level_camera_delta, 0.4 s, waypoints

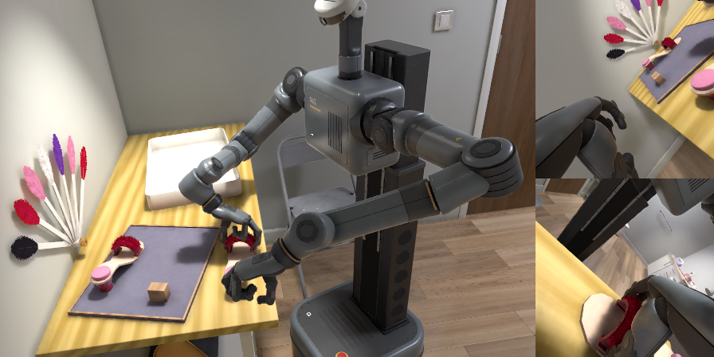R -138 780 986, 5 96 -27, 100 -6 -4, 70, tips 16 3 123, 28 90 124, 6 88 124, -14 43 57. L -95 674 655, -22 96 -19, 98 21 -7, 22, tips 17 -20 108, 26 -73 109, 6 -44 74, -13 -40 66. Base. Camera 815, -4 50 87, 100 8 0

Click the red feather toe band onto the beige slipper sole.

R503505499505501503485t501514500i500493501m500493500r500500500 L500500500500500500501t500501500i500500500m500500500r500500499 B500500500
